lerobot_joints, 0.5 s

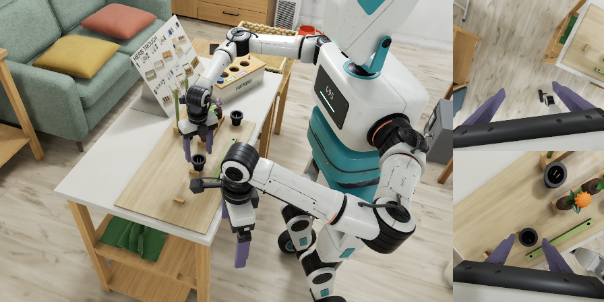R joints 85 33 -96 87 -93 81 -54, 507 -165 885, 0 0 -100, -95 -31 0, 74. L joints 106 52 -90 84 -81 103 -146, 504 327 1088, 0 0 -100, 0 -100 0, 128. Torso joints 393. Base. Camera 660 810 1874, -18 -69 -70, -98 22 4
{"right_j1.pos": 85.2, "right_j2.pos": 33.2, "right_j3.pos": -96.5, "right_j4.pos": 87.0, "right_j5.pos": -93.3, "right_j6.pos": 80.7, "right_j7.pos": -53.8, "right_grip.pos": 58, "left_j1.pos": 105.6, "left_j2.pos": 51.5, "left_j3.pos": -89.7, "left_j4.pos": 84.0, "left_j5.pos": -81.5, "left_j6.pos": 103.4, "left_j7.pos": -146.4, "left_grip.pos": 100, "t1.pos": 393.4, "forward.pos": 0.0, "left.pos": 0.0, "turn_left.pos": 0.0}

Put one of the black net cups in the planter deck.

{"right_j1.pos": 83.8, "right_j2.pos": 33.0, "right_j3.pos": -97.0, "right_j4.pos": 86.5, "right_j5.pos": -94.4, "right_j6.pos": 79.1, "right_j7.pos": -53.9, "right_grip.pos": 58, "left_j1.pos": 105.6, "left_j2.pos": 51.5, "left_j3.pos": -89.7, "left_j4.pos": 84.1, "left_j5.pos": -81.4, "left_j6.pos": 103.4, "left_j7.pos": -146.4, "left_grip.pos": 100, "t1.pos": 393.4, "forward.pos": 0.0, "left.pos": 0.0, "turn_left.pos": 0.0}
